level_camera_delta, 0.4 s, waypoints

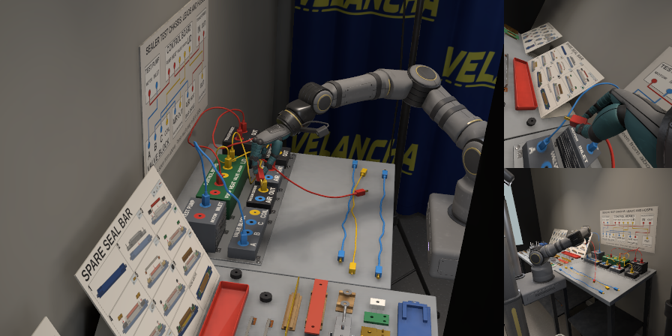R 44 757 1517, -23 94 -27, -85 -32 -41, 3, tips 13 28 104, 13 49 105, 5 38 53. Base. Camera 969, 2 44 90, 100 -3 0

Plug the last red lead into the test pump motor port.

R444453499534470524497t503522491i504477489m500500500 B500500500
